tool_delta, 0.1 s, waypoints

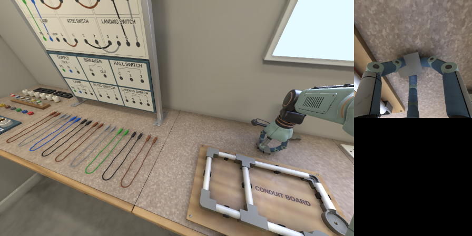R 419 468 336, 0 100 0, 88 0 48, 32, tips 0 -24 146, 21 12 146, -21 12 146. Base. Camera 483, 0 65 76, 100 0 0

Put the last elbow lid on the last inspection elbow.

R449502459500500499485t500508497i490494496m510494496 B501500500
